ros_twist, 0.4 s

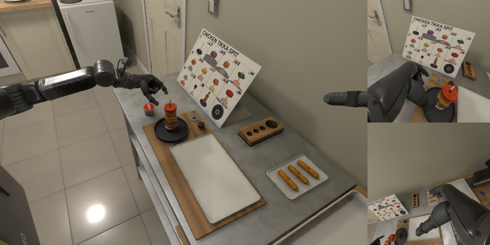R 504 -257 504, 28 77 -57, 81 -51 -29, 96, tips 15 -12 123, 21 106 124, 4 106 125, -13 107 122, -28 104 102. L 546 310 155, 34 -64 -69, -89 -46 0, 41, tips 15 -9 124, 15 -86 126, 6 -43 74, -10 -40 66, -21 -39 60. Camera 189 -271 675, 45 55 -70, 78 -62 2

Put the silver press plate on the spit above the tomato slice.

right_twist: {linear: {x: 0.003, y: 0.002, z: -0.001}, angular: {x: 0.00, y: 0.00, z: 0.00}}
right_gripper: {position: 0.096}
right_thumb: {thumb_x: 0.000, thumb_y: 0.000, thumb_z: 0.000}
right_index: {index_x: 0.000, index_y: 0.000, index_z: 0.000}
right_middle: {middle_x: 0.000, middle_y: 0.000, middle_z: 0.000}
right_ring: {ring_x: 0.000, ring_y: 0.000, ring_z: 0.000}
right_little: {little_x: 0.000, little_y: 0.000, little_z: 0.000}
left_twist: {linear: {x: 0.172, y: 0.043, z: -0.098}, angular: {x: -0.07, y: -0.02, z: -0.30}}
left_gripper: {position: 0.038}
left_thumb: {thumb_x: 0.001, thumb_y: 0.004, thumb_z: 0.000}
left_index: {index_x: 0.001, index_y: 0.005, index_z: 0.000}
left_middle: {middle_x: -0.001, middle_y: 0.000, middle_z: 0.003}
left_ring: {ring_x: -0.002, ring_y: 0.000, ring_z: 0.002}
left_little: {little_x: 0.000, little_y: -0.001, little_z: -0.001}
